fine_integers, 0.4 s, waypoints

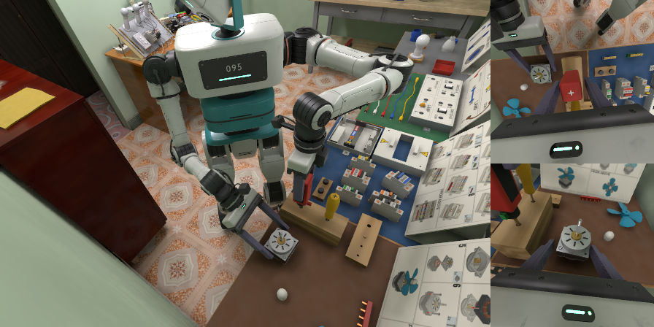R 551 40 38, 50 60 -63, 76 -65 0, 90. L 474 134 181, 1 1 -100, -78 63 0, 62. Base. Camera 863 -25 759, -66 1 -75, 13 99 -10
55111,4033,3759,-23095,-10711,-11035,9036,47414,13413,18081,-13537,28262,59,6179,0,0,0

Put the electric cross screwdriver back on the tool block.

55086,4015,3748,-23093,-10710,-11036,9036,47395,13403,18063,-13564,28298,110,2179,-4,-3,-3
